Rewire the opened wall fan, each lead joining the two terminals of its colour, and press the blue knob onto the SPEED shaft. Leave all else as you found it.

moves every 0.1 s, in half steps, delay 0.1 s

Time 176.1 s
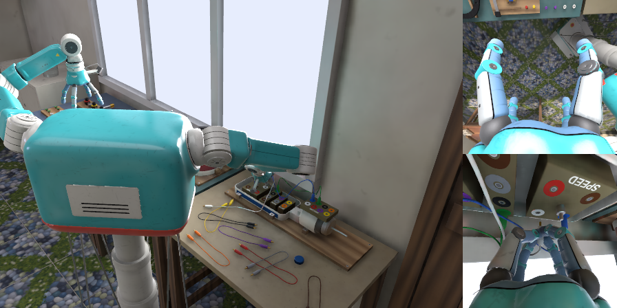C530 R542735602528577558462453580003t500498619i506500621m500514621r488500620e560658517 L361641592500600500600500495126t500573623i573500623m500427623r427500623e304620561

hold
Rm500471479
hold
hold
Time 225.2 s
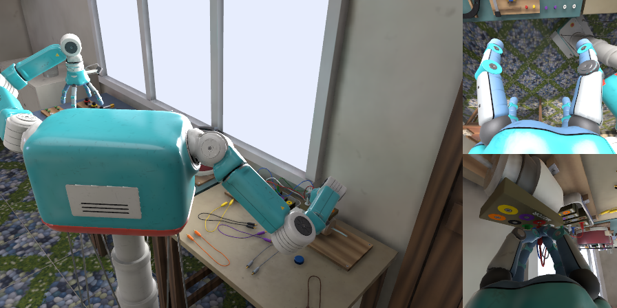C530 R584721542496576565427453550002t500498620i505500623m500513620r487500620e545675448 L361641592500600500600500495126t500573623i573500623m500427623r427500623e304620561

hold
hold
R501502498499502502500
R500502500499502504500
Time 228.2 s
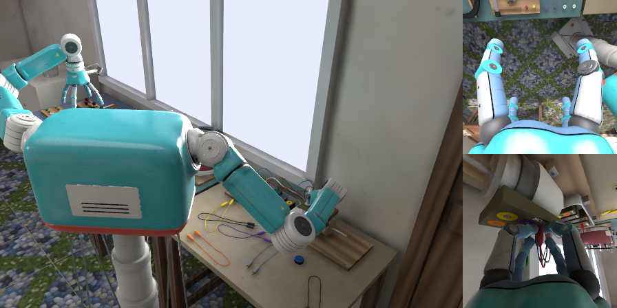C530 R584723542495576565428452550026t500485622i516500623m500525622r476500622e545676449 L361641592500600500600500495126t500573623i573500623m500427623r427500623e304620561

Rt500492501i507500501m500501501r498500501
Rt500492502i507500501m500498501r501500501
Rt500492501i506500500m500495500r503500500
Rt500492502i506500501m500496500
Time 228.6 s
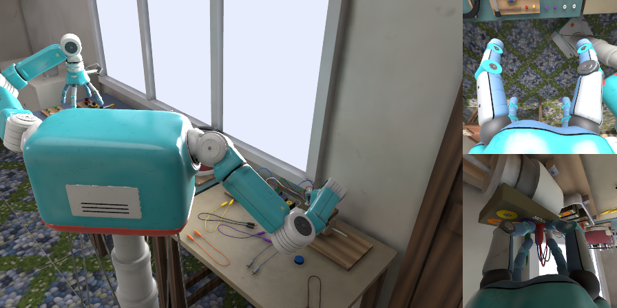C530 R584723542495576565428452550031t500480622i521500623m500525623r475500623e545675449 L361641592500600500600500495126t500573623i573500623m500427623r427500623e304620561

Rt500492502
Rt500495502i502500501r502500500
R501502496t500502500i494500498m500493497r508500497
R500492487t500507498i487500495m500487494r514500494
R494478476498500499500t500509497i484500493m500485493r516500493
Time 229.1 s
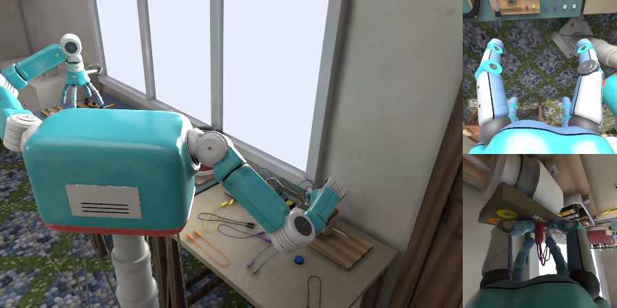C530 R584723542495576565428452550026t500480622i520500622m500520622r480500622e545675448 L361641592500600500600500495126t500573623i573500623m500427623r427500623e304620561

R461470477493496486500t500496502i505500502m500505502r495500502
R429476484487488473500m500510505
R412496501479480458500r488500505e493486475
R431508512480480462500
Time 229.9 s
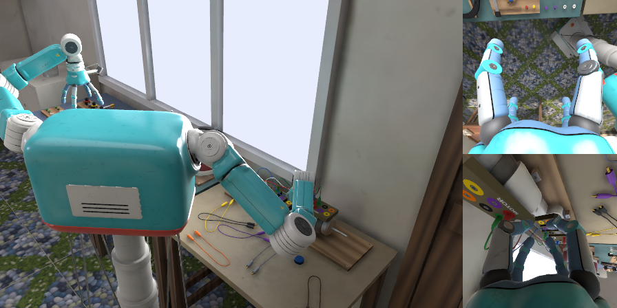C530 R568720540510584553413481545031t500477623i523500623m500522623r478500623e543671441 L361641592500600500600500495126t500573623i573500623m500427623r427500623e304620561

R496486502500498497500
R488474505495496493500
R461484514484488478500
R428506525473478464500
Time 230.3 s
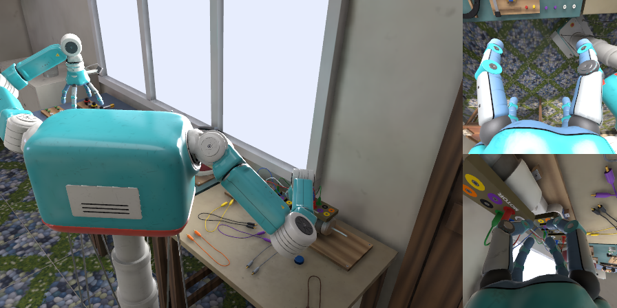C530 R566717540512585551411486544031t500477623i523500623m500522623r478500623e545670443 L361641592500600500600500495126t500573623i573500623m500427623r427500623e304620561

R416522533464470456500e537520577
R422530533458468453500e539528602
R428534528454468455500e533532621
R434534525450468460500e519538630
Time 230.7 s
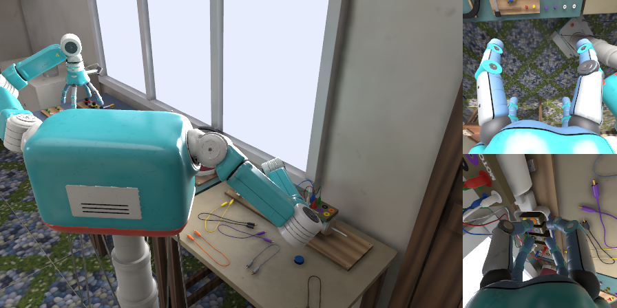C530 R549723546532589532406526521031t500477623i523500623m500522623r477500623e553675463 L361641592500600500600500495126t500573623i573500623m500427623r427500623e304620561

R435536523446466464500e500546638
R435538523444466467500
R440536520450472472500
R447532518458478482500e472526603
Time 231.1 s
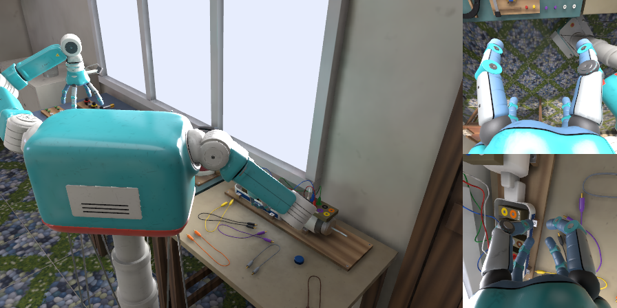C530 R536730551551586507416551484031t500477623i523500623m500522623r477500623e550685491 L361641592500600500600500495126t500573623i573500623m500427623r427500623e304620561

R452532516461480487500e494484617
R456542515458480487500e497464632
R458560514452480485500e468480628
R463564513459484489500e453500597
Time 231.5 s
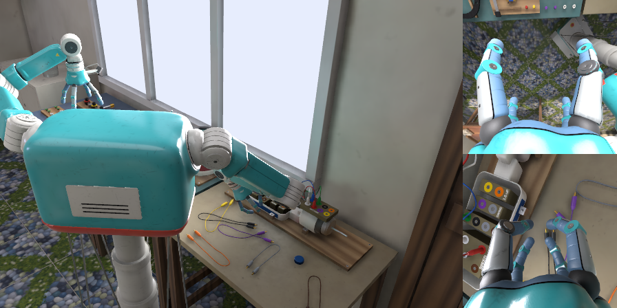C530 R527739554561579490426551456031t500477623i523500623m500522623r477500623e546681517 L361641592500600500600500495126t500573623i573500623m500427623r427500623e304620561

R479548506480492496500e468500555
R494528498e489496522
R500512497
hold
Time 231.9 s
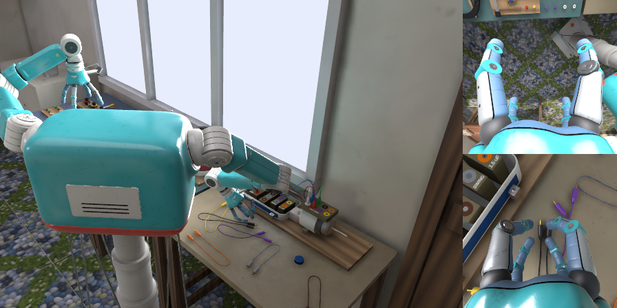C530 R523748556565574482431547445031t500477623i523500623m500522623r477500623e542681524 L361641592500600500600500495126t500573623i573500623m500427623r427500623e304620561

R498498499
hold
hold
R495508506501498498500
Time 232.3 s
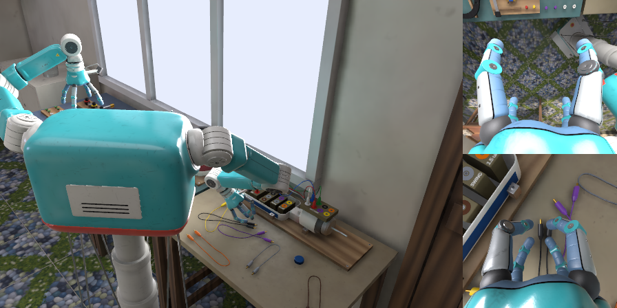C530 R523749556564575482431547446031t500477623i523500623m500522623r477500623e542681524 L361641592500600500600500495126t500573623i573500623m500427623r427500623e304620561

R491520513
R492524512
R497520503
R500512500
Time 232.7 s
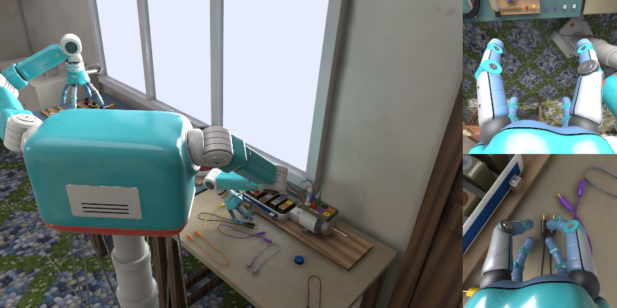C530 R522753558565574483431548445031t500477623i523500623m500522623r477500623e539683526 L361641592500600500600500495126t500573623i573500623m500427623r427500623e304620561

R500504497
R498500490
R497498485m500501500
R500498482
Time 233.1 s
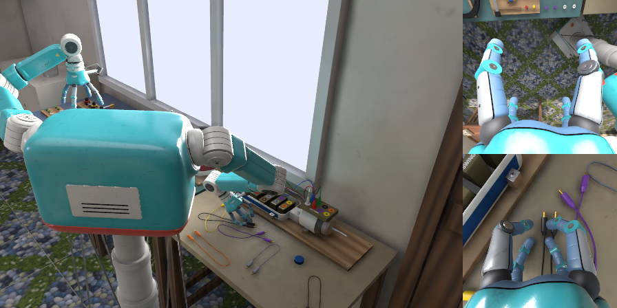C530 R522754557565574483431548445031t500477623i523500623m500522623r478500623e539684525 L361641592500600500600500495126t500573623i573500623m500427623r427500623e304620561

R503498484
R508498491
R511498499
R514500502m500502500
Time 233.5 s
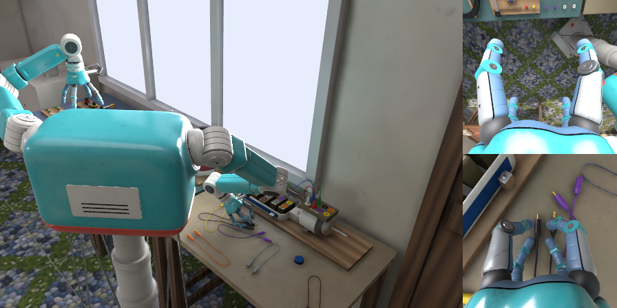C530 R523754554565574483431548445031t500477623i523500623m500522623r478500623e540683524 L361641592500600500600500495126t500573623i573500623m500427623r427500623e304620561

R514502502
R510506501
R506512500
R504512498r498500501
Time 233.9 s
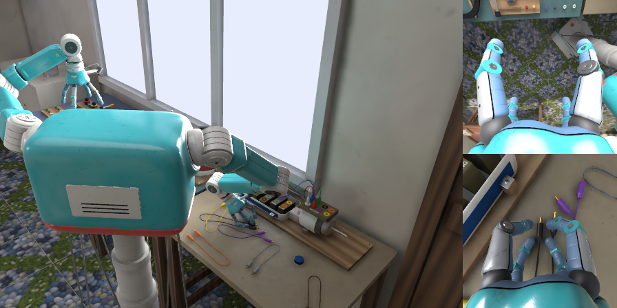C530 R525755555565574483431548445030t500477623i523500623m500521622r479500622e541683523 L361641592500600500600500495126t500573623i573500623m500427623r427500623e304620561

R504512498t500505500i496500500m500500502r501500501
R505512497t500506500i495500500m500500502r502500501
Rt500506500m500500502
R504510495t500506500i495500500m500500502r501500502
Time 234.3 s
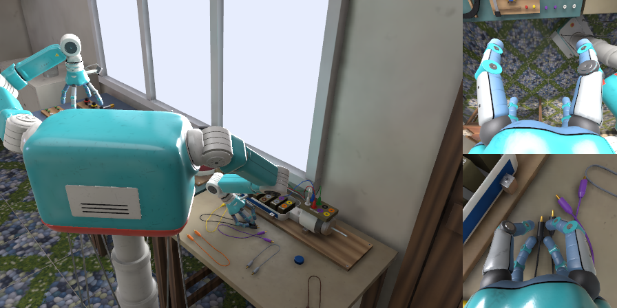C530 R525755555565575483431547445021t500482623i520500623m500516621r484500621e541683523 L361641592501600500600499495126t500573623i573500623m500427623r427500623e304620561

Rt500506500i495500500m500500502r501500502
Rt500506500i495500500m500500503r501500502
Rt500506500i495500500m500505502r496500502
Rt500506500i495500500
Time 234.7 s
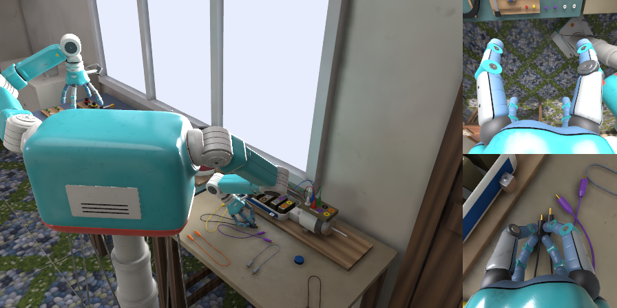C530 R525756555565574483431548445011t500489624i515500623m500513621r488500622e540683523 L361641592501600500600500495126t500573623i573500623m500427623r427500623e304620561

R505506497t500506500i495500500
Rt500506499i495500499
Rt500500499i494500499
Rt500501498i498500499m500504502r497500501
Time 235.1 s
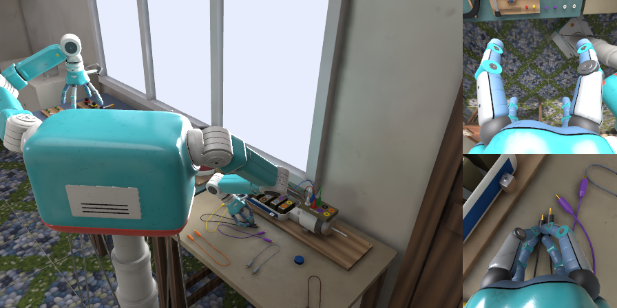C530 R525756555565574483431548445007t500494624i510500623m500514621r487500622e540683523 L361641592500600500600500495126t500573623i573500623m500427623r427500623e304620561

Rt500508496i491500495m500496499r506500498
hold
hold
hold
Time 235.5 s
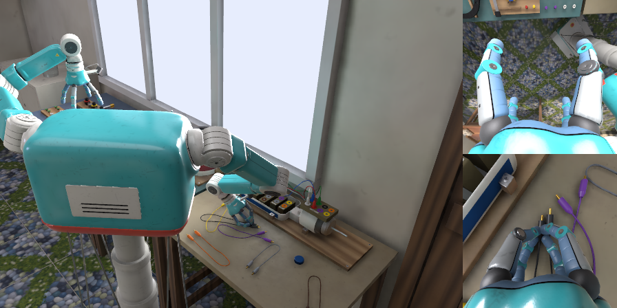C530 R525756555565574483431548445005t500495623i509500623m500513621r488500622e540683523 L361641592500600500600500495126t500573623i573500623m500427623r427500623e304620561

hold
R503502497t500505497i493500496m500498499r503500498
R503496497t500497499i500500499m500502501r498500500
R503494497t500488500i509500500m500506502r493500501
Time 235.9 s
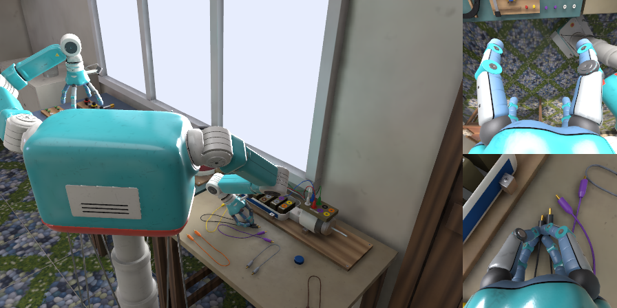C530 R525755555565574483431548445005t500495623i509500622m500513621r488500621e541683523 L361641592500600500600500495126t500573623i573500623m500427623r427500623e304620561

R503490497t500485500i512500501m500507502r491500502
Rm500507502
R500494500
R503496500498506499500
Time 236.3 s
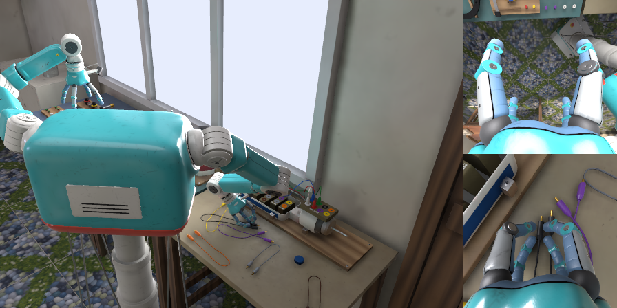C530 R525754555565574483431548445025t500480623i519500623m500520623r481500623e541683523 L361641592500600500600500495126t500573623i573500623m500427623r427500623e304620561

R507496498498514496500
R510500495498518496500
R510504495498516496500m500500499
R505508497500510497500
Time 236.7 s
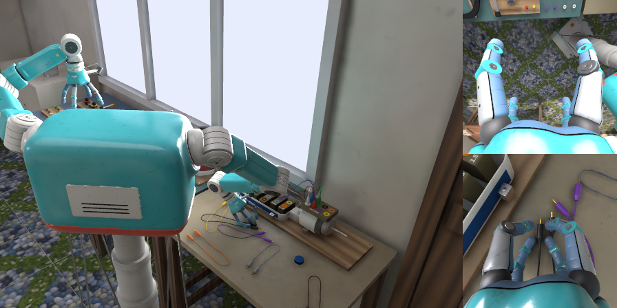C530 R527754554565572476427549451028t500479623i520500623m500521623r480500623e540683524 L361641592500600500600500495126t500573623i573500623m500427623r427500623e304620561

R504512498
R503512497m500501501
R503512497t500504500i495500500m500500502r501500501
Rt500505500m500500502r502500502
